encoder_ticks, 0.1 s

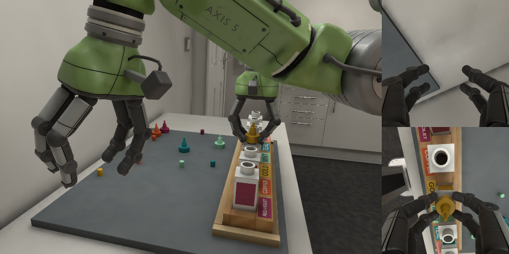R joints -35 -19 83 54 108 162 146, 409 35 144, 0 0 -100, 100 -6 0, 24, tips 18 -20 146, 18 19 146, -18 20 146, -18 -19 146. L joints 20 11 67 44 128 137 -8, 596 384 207, 23 8 -97, 42 89 18, 55, tips 18 36 147, 18 -36 147, -18 -36 147, -18 35 147. Torso joints 741. Base. Camera 403 652 355, 23 -92 -31, -97 -25 2
1648,1833,2988,2663,3275,3890,3713,24,18,-20,146,18,19,146,-18,20,146,-18,-19,146,2273,2179,2806,2544,3505,3608,1956,55,18,36,147,18,-36,147,-18,-36,147,-18,35,147,741,0,0,2048

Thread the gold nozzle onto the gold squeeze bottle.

1646,1813,3045,2605,3337,3819,3441,27,18,-21,146,18,22,146,-18,22,146,-18,-21,146,2273,2178,2806,2545,3505,3608,1956,56,18,35,147,18,-36,147,-18,-36,147,-18,36,147,741,0,0,2048
